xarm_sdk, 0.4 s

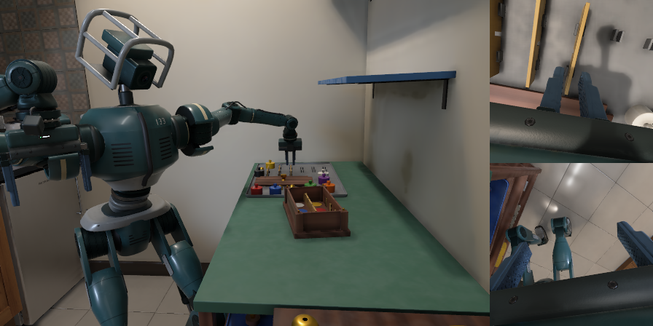R 373 -274 269, 0 0 -100, 0 -100 0, 110. L -81 801 73, -16 15 -98, 70 72 0, 20. Base. Camera 1081 -347 443, -78 58 -22, 61 79 -5
right.set_servo_cartesian([372.5, -273.6, 269.1, -179.9, 0.1, 0.0])
right.set_gripper_position(850)
left.set_servo_cartesian([-81.0, 800.7, 72.7, -179.9, -12.6, 135.7])
left.set_gripper_position(156)
base.move(0.0, 0.0, 0.0)

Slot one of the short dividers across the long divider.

right.set_servo_cartesian([371.5, -272.5, 270.0, -180.0, 0.0, 0.0])
left.set_servo_cartesian([-81.7, 801.5, 71.4, -179.9, -12.4, 135.7])
base.move(-0.9, 1.0, 0.0)
